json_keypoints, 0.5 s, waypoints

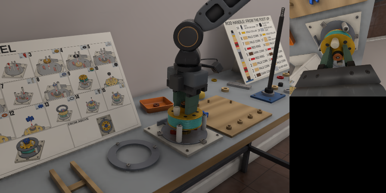R 452 265 841, 0 0 -100, -100 7 0, 29. Base. Camera 57 778 1119, 68 -63 -36, -68 -73 -1
{"arm": {"points": [452.7, 264.8, 960.6, 477.1, 263.1, 840.6, 427.8, 266.7, 840.7]}, "base": [0.0, 0.0, 0.000]}

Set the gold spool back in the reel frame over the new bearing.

{"arm": {"points": [452.6, 264.8, 954.6, 462.7, 264.1, 834.6, 442.2, 265.7, 834.6]}}
